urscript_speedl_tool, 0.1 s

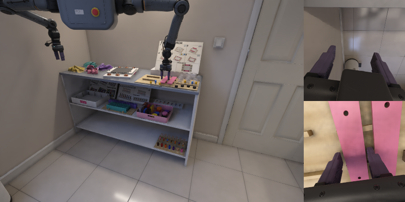R 124 383 1261, 0 100 0, 94 0 -35, 52. L -851 248 1394, 0 100 0, 86 0 -52, 76. Base. Camera 1239, 0 44 90, 100 -1 0

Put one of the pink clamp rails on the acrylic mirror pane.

speedl(in_tool([-0.002, 0.002, 0.005, 0.00, 0.00, 0.00]), a=5) # right
rq_move(115) # right
speedl(in_tool([0.000, 0.000, 0.000, 0.00, 0.00, 0.00]), a=5) # left
rq_move(48) # left
set_base([0.000, 0.000, 0.00])
